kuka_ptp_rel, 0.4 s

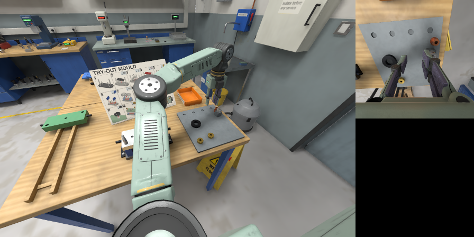R joints 4 110 89 68 72 99 -69, 693 -388 117, -1 0 -100, -7 -100 0, 36. Torso joints 619. Base. Camera 234 -28 495, 69 -24 -68, -33 -94 0

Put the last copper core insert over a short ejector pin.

PTP_REL {A1 11.92, A2 -3.66, A3 4.11, A4 -16.23, A5 3.29, A6 -0.86, A7 5.24}
